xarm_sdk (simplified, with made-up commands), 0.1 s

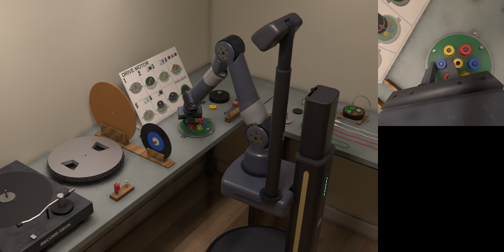R 499 -119 39, 36 -45 -82, -77 -64 1, 29. Base. Camera -624 1637 1261, 46 -72 -51, -84 -54 0
arm.set_servo_cartesian([498.7, -118.7, 39.3, 179.3, -35.1, -49.6])
arm.set_gripper_position(223)
base.move(0.0, 0.0, 0.0)

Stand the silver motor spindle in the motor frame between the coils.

arm.set_servo_cartesian([495.8, -121.9, 60.9, 179.6, -35.1, -50.3])
